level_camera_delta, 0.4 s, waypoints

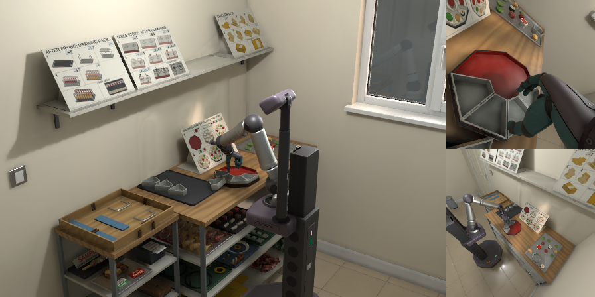R 56 1307 2934, 0 100 0, 66 0 75, 62, tips 15 9 124, 24 85 125, 6 85 125, -10 40 65, -22 40 59. Base. Camera 1406, 0 37 93, 100 0 0

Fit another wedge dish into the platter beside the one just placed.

R418508446494453484526t500487500i500513500m500513500r500500501l500500500 B500500500
